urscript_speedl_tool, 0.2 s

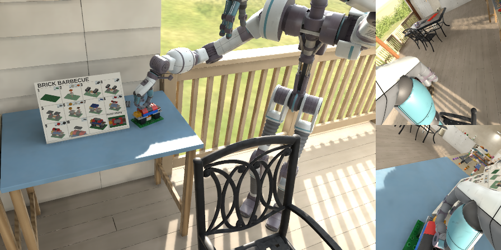R -183 928 1529, -3 100 -3, -75 -5 -65, 0, tips 24 50 131, 30 63 134, 9 55 81. L 178 327 1098, 0 100 0, 54 0 84, 119, tips 21 14 152, 30 -130 154, 6 -130 154. Base. Camera 1803, 4 56 83, 100 -7 0

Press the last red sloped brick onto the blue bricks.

speedl(in_tool([-0.041, 0.006, -0.075, 0.00, 0.00, 0.00]), a=5) # right
rq_move(255) # right
set_thumb([0.000, 0.000, 0.000]) # right
set_index([0.000, 0.000, 0.000]) # right
set_middle([0.000, 0.000, 0.000]) # right
speedl(in_tool([0.000, 0.000, 0.000, 0.00, 0.00, 0.00]), a=5) # left
rq_move(0) # left
set_thumb([0.000, 0.000, 0.000]) # left
set_index([0.000, 0.000, 0.000]) # left
set_middle([0.000, 0.000, 0.000]) # left
set_base([0.000, 0.000, 0.00])
